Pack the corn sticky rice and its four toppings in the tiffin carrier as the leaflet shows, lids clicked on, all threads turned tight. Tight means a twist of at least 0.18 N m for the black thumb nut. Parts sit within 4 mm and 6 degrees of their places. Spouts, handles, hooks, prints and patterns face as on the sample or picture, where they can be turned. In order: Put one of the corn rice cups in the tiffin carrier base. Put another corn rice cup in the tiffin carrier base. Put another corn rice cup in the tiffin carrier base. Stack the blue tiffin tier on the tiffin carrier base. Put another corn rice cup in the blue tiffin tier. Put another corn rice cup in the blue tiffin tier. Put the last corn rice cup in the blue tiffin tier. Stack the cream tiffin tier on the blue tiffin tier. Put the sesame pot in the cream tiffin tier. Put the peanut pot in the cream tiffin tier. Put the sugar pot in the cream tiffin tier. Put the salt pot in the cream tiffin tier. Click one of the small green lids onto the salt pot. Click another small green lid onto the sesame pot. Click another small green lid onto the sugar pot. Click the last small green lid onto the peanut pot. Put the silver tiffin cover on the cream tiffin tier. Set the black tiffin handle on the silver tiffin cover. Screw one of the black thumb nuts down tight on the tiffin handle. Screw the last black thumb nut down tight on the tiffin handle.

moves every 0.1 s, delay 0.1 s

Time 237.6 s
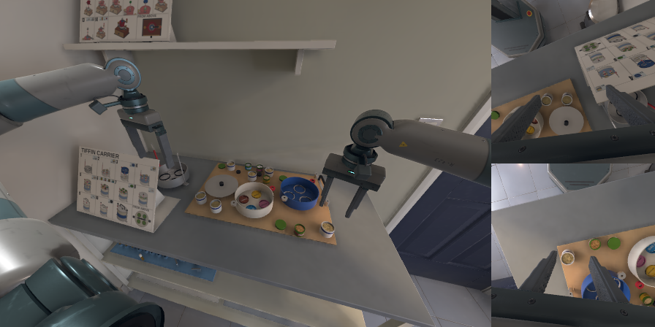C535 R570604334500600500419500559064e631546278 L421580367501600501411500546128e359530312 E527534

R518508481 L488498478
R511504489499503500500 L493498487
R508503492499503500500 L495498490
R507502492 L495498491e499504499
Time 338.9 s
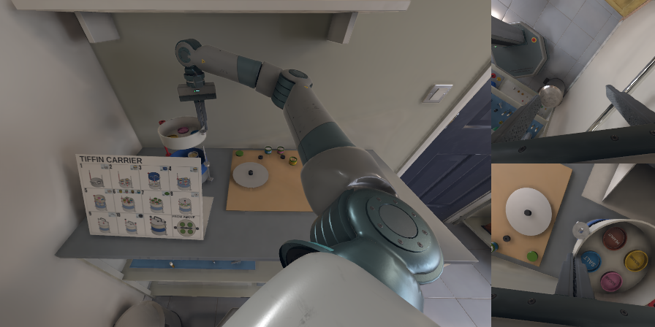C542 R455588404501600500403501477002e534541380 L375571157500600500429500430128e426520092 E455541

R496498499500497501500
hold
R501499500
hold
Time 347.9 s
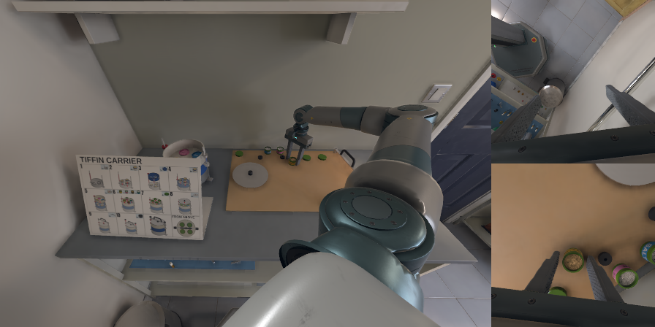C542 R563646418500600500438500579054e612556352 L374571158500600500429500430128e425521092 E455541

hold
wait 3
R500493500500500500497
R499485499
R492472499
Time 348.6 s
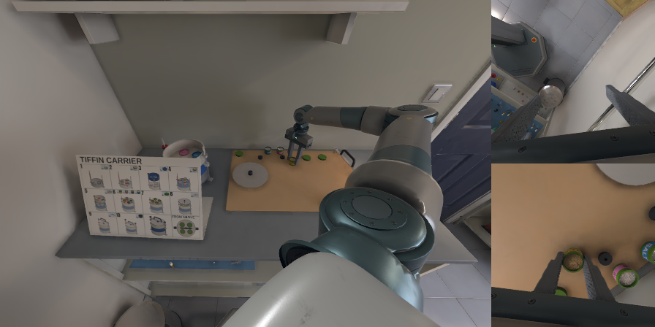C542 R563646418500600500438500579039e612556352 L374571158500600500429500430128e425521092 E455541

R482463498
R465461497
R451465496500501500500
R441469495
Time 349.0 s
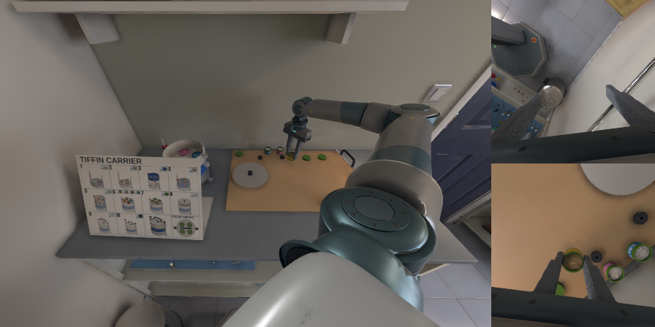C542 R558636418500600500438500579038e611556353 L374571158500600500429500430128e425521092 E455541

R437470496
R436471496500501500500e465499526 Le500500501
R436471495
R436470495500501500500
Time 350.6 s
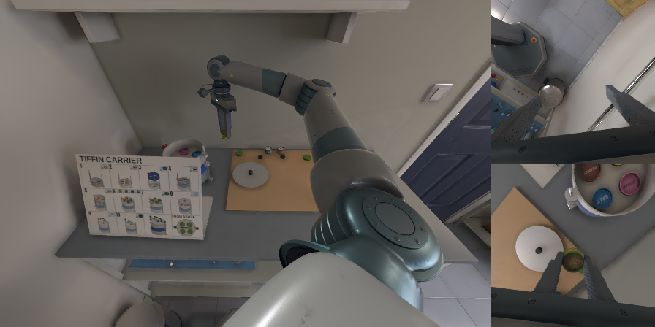C542 R474600412500600500442500581038e551547380 L375571158500600500429500430128e426520092 E455541

R434492481501501501500
R434496478
R435499477500501501500
R436503474500501500500
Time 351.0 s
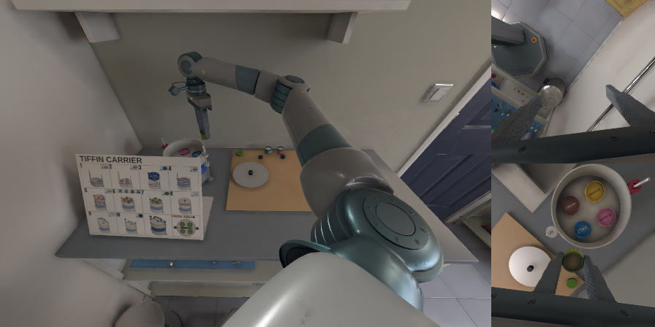C542 R455597407500600500442500582038e531545380 L375571157500600500429500430128e426520092 E455541

R438506473
R442509473
R449510475501501501500
R461509480
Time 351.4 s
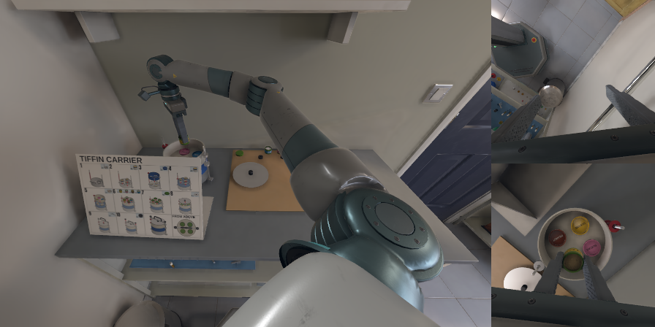C542 R431599398501600500443501582038e512545377 L375571157500600500429500430128e426520092 E455541

R474506486
R487502493
hold
R500499499
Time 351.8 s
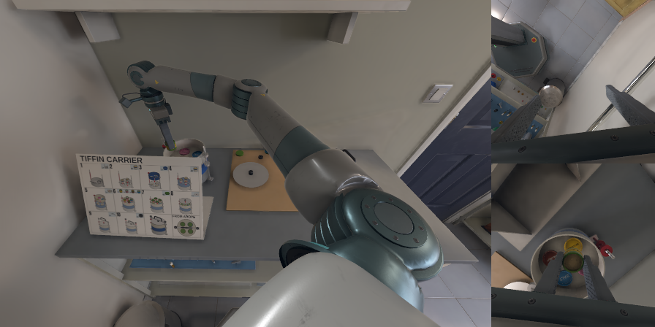C542 R420601392500600501444500583038e502546374 L375571157500600500429500430128e427520092 E455541

hold
hold
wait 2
R503499501
hold
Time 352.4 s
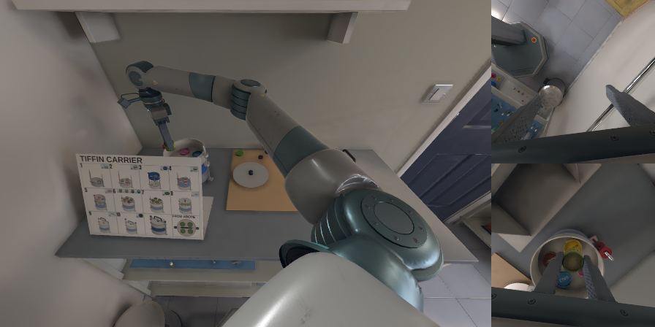C542 R419601392500600501444499583038e502546374 L375571157500600500429500430128e427520092 E455541

hold
hold
hold
R502505500
R502513500499500500500
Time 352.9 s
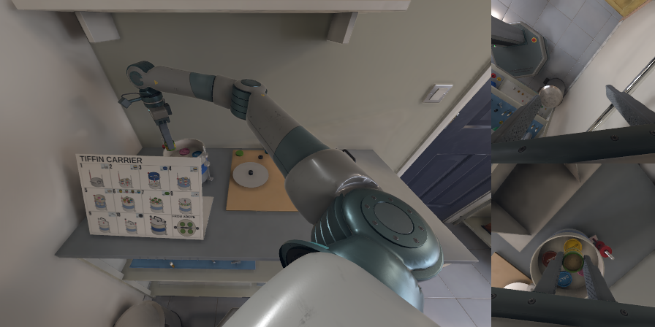C542 R420601392500600501444499583038e502546374 L375571157500600500429500430128e426520092 E455541

R502526500
R502536500
R502539499
R502534499
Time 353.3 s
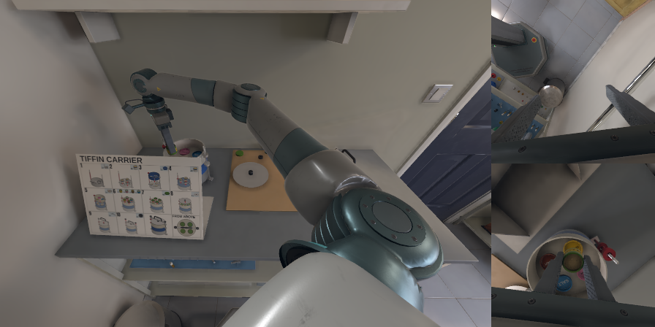C542 R420608392500600500444500583038e502550374 L375571157500600500429500430128e426520092 E455541

R501525500
R501517500
hold
R501504500500500500510
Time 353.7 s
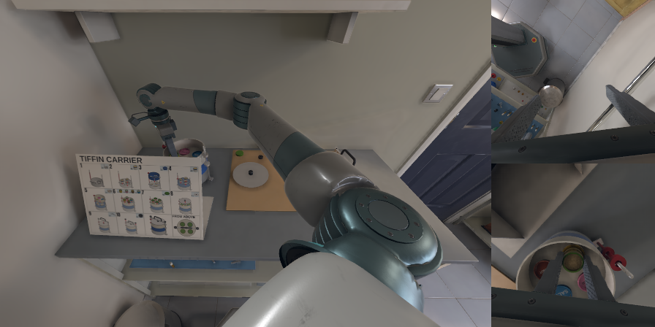C542 R420618392500600500444500583038e503556375 L375571157500600500429500430128e427520092 E455541

hold
hold
hold
R502499499
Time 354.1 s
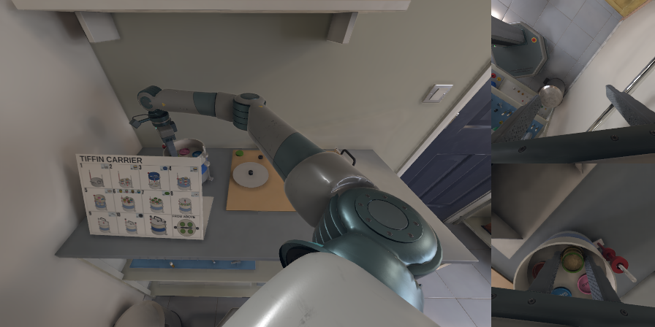C542 R420620392500600500444501583048e503556374 L375571157500600500429500430128e427520092 E455541

hold
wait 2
R501493500
R501485500
R501469500
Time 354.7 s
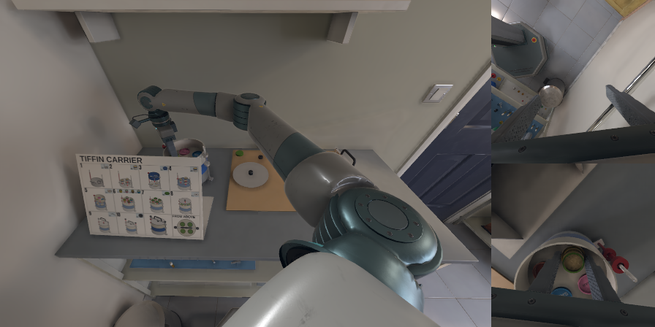C542 R420620392500600500444501583048e503556375 L375571157500600500429500430128e426520092 E455541

R503455500e498475499
R510444501500502500500e505468500 Le497500501
R521441503500504500500
R538450506500508500500
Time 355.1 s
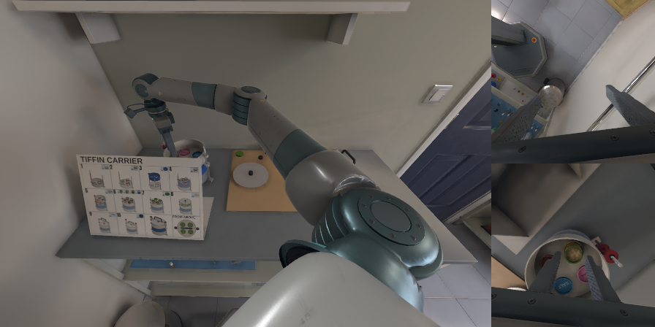C542 R420608392500600500444500583048e503550374 L375572157500600500429500430128e427521092 E455541

R552461509500511500500
R563474511500513500500
R568482512500514500505
R570487512500514500500
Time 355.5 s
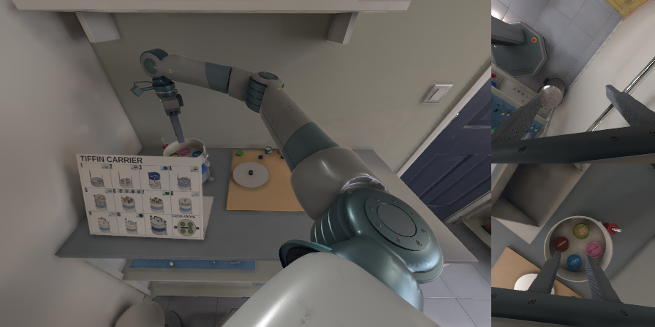C542 R434593395500600500454500589048e517542378 L375571157500600500429500430128e426520092 E455541

R570489510499515500500
R571492508499515499500
R572494505499515499500
R572498501500515499500
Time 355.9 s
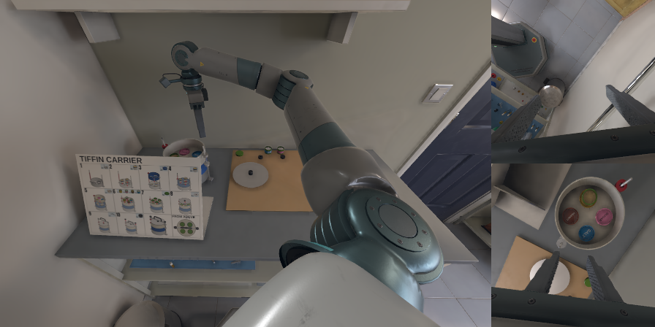C542 R457589398500600500469500595053e538542380 L375571157500600500429500430128e426520092 E455541

R572501497500516500500
R571505492500516500500
R570508488499516500500
R568512485499515499500e566509482
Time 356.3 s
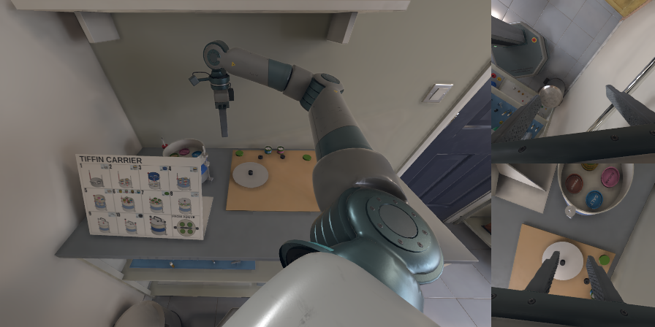C542 R480589398500600501487499599053e560545378 L375571157500600500429500430128e426520092 E455541

R567515482499515499500e563508479
R565517479499515499500
R564519476499516500500
R563521473499515500500
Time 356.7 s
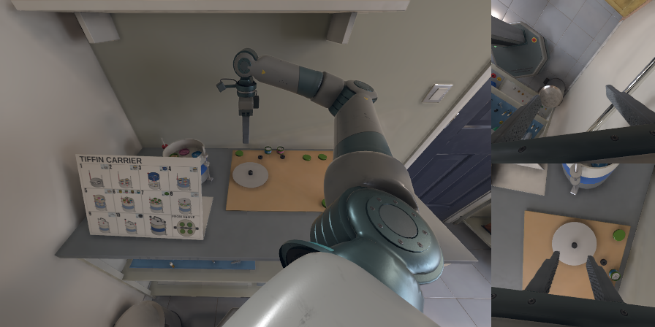C542 R502594393500600500504500600053e582548371 L374571158500600500429500430128e426520092 E455541

R563522472500515500500
R562522472500515500500
R562522472499515499500
R561522472499515500500
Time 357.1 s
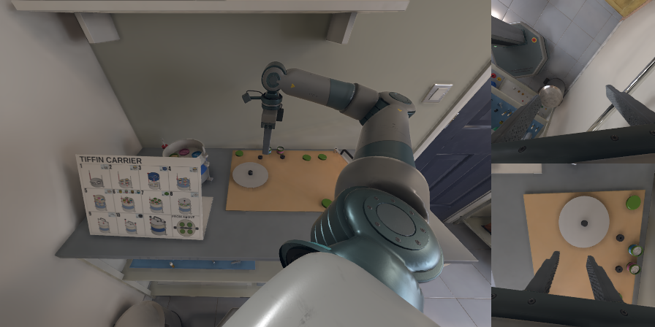C542 R523602384500600501522500598053e603552360 L374571158500600500429500430128e425520092 E455541

R561523472499515500500e552509449
R561523472500515500500e551509444
R561523471500515499500e547510440 Le500502499
R562522471500515499500e544509437
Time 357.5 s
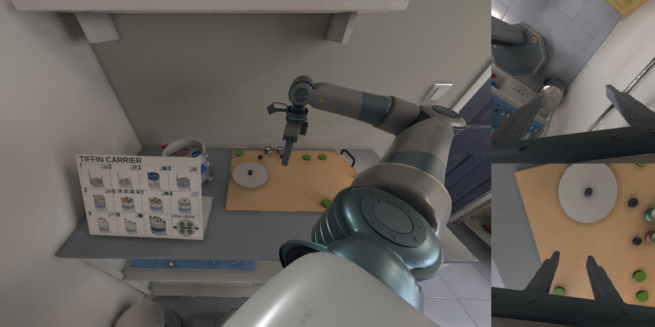C542 R543609375499600500538500592053e621555343 L374571158500600500429500430128e425520092 E455541

R561522472500515500500e542507432
R561523472499515500500e537506431
R561523472499515500500e533506428
R561523472500514500500e526506429
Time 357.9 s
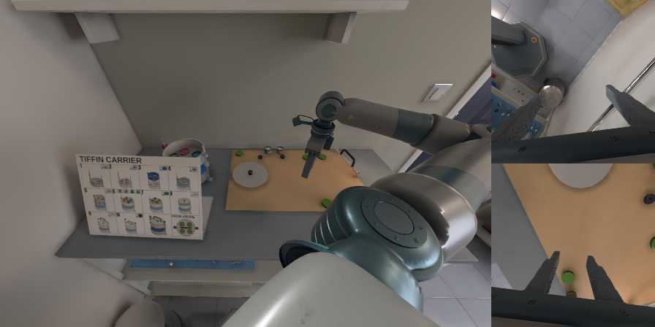C542 R563617366500600500554500584053e635557321 L374571158500600500429500430128e425521092 E455541

R560523472500514500500e522506428
R561523472500515499500e519506427
R560522473500515499500e514505430
R557521474500514499500e509504436
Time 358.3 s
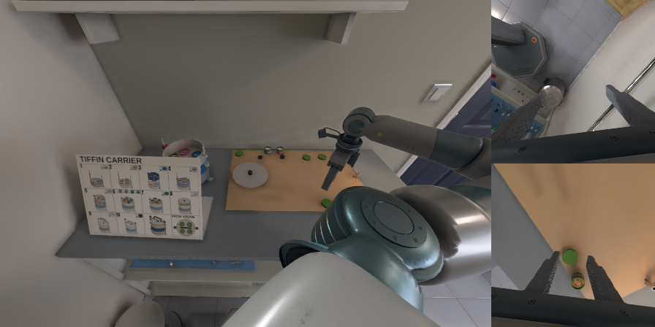C542 R583625357499600500567500574053e643560297 L374571158500600500429500430128e425521092 E455541

R551519477500513500500e505506443
R540515482500510500500
R528511488500507500500
R515506494
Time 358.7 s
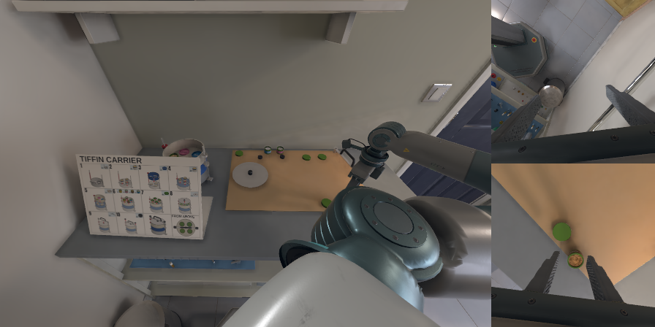C542 R601632349499600500578501563053e645562277 L374571158500600500429500430128e424521092 E455541

hold
hold
hold
hold
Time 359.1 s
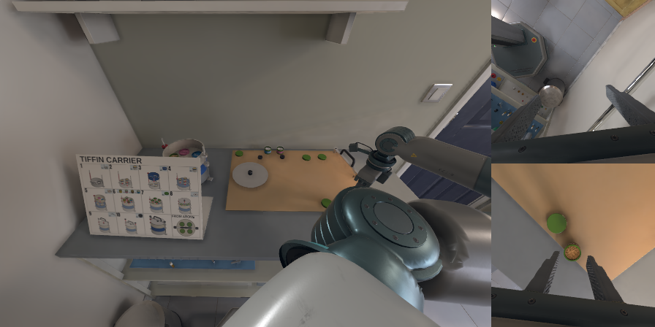C542 R605633347500600500580500561053e645562273 L374571158500600500429500430128e425521092 E455541

hold
hold
R498500501
hold
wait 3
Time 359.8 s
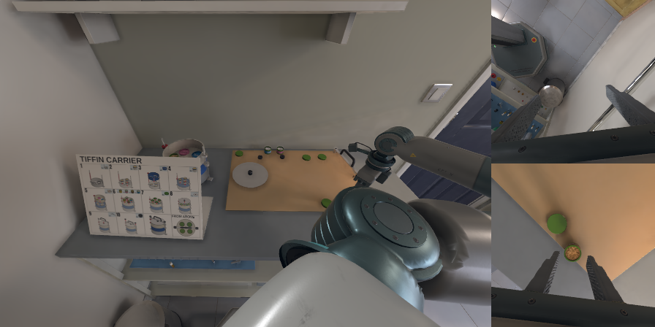C542 R604633348500600500579500561053e645562273 L374571158500600500429500430128e425521092 E455541

R499506500
R499513500
R499524500e499511501
R500531500
R500529500
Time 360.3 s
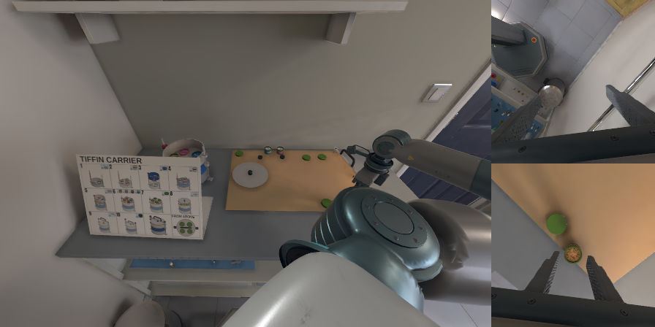C542 R604637347500600500579500561053e645563274 L374571158500600500429500430128e425521092 E455541

R500522500
R500512500
R499506500
hold
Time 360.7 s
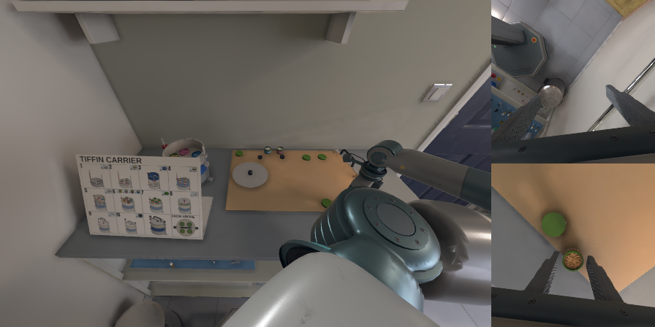C542 R604645347500600500579500561053e645566274 L374571158500600500429500430128e424521092 E455541

hold
hold
R500499501500500499483
hold
